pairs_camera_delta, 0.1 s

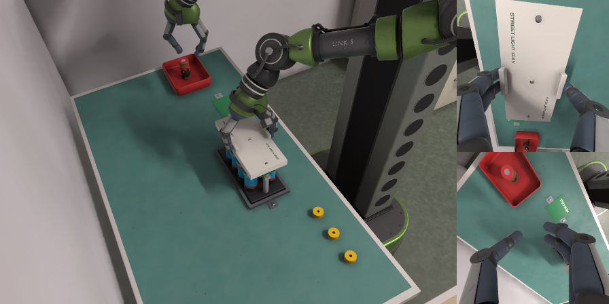R -111 -286 1108, 6 64 77, 99 5 -12, 34, tips 0 -26 145, 12 25 147, -12 25 147. L 50 -35 974, 6 64 76, -90 36 -24, 91, tips 0 53 145, 12 -55 147, -12 -55 147. Base. Camera 1557, -6 -64 -76

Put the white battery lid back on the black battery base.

R: grip=-1 thumb thumb_x=+0 thumb_y=+0 thumb_z=+0 index index_x=+0 index_y=+0 index_z=+0 middle middle_x=+0 middle_y=+0 middle_z=+0 | L: position x=+1 y=+4 z=+5 grip=-15 thumb thumb_x=+0 thumb_y=-17 thumb_z=+0 index index_x=+0 index_y=+14 index_z=+0 middle middle_x=+0 middle_y=+15 middle_z=+0 | base forward=+0 left=+0 turn_left=+0.0
